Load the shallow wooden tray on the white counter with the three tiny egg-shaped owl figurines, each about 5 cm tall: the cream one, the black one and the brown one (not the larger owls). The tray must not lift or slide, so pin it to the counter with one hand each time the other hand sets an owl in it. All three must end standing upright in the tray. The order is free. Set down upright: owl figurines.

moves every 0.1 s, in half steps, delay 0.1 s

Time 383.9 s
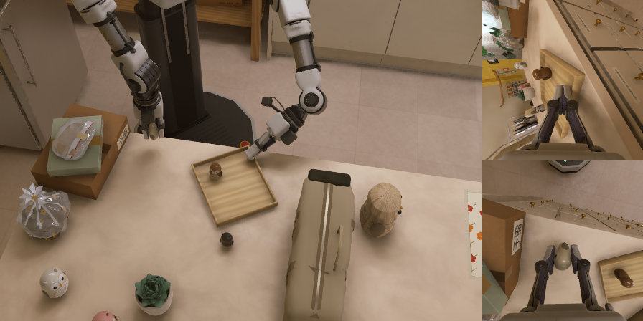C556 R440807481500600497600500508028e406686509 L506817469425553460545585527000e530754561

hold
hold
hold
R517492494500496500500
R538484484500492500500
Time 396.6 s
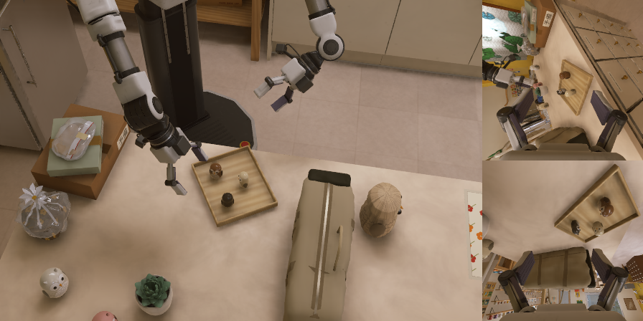C556 R471787431545586478544500590096e416696503 L515786489425553460545585528096e529710568

hold
hold
hold
hold
hold
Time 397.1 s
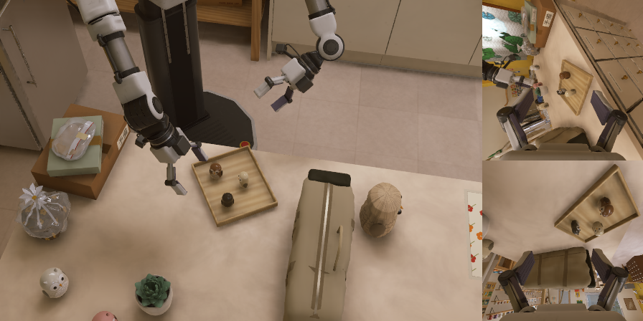C556 R471787431545586478544500590096e416696503 L515786489425553460545585528096e529710568

done
